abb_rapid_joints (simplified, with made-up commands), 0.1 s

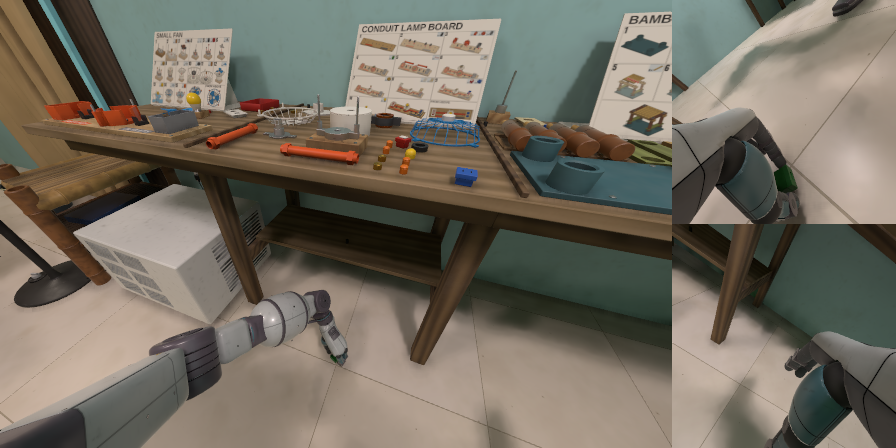R joints 65 113 -57 144 28 -34 79, 494 -430 475, -7 0 -100, 100 0 -7, 119, tips 21 -14 152, 30 130 154, 6 130 154. L joints 81 25 -57 51 87 -69 -110, 721 171 21, 0 0 -100, 42 91 0, 22, tips 21 -29 153, 22 -88 154, 8 -54 93. Torso joints 41. Base. Camera 344 29 977, 76 27 -60, 34 -94 0
T_ROB_R: MoveAbsJ [64.8,113.1,-56.8,143.8,27.8,-34.3,79.2], v10, fine, tool0;
T_ROB_R: g_MoveTo 119.0;
T_ROB_R: Set_thumb [21.3,-13.6,151.9];
T_ROB_R: Set_index [29.9,129.6,153.6];
T_ROB_R: Set_middle [5.7,130.3,154.5];
T_ROB_L: MoveAbsJ [80.9,24.6,-57.2,50.9,87.4,-69.3,-110.0], v10, fine, tool0;
T_ROB_L: g_MoveTo 21.9;
T_ROB_L: Set_thumb [21.4,-28.9,152.9];
T_ROB_L: Set_index [22.4,-88.4,154.3];
T_ROB_L: Set_middle [8.0,-54.0,92.8];
Set_torso [41.0];
Set_base [0.0,0.0,0.0];

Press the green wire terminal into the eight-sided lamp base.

T_ROB_R: Set_thumb [21.2,-13.5,151.9];
T_ROB_R: Set_index [30.0,129.5,153.6];
T_ROB_R: Set_middle [5.7,130.2,154.5];
T_ROB_L: g_MoveTo 16.5;
T_ROB_L: Set_thumb [21.5,-32.8,152.9];
T_ROB_L: Set_index [22.4,-84.3,154.4];
T_ROB_L: Set_middle [7.9,-54.1,93.0];
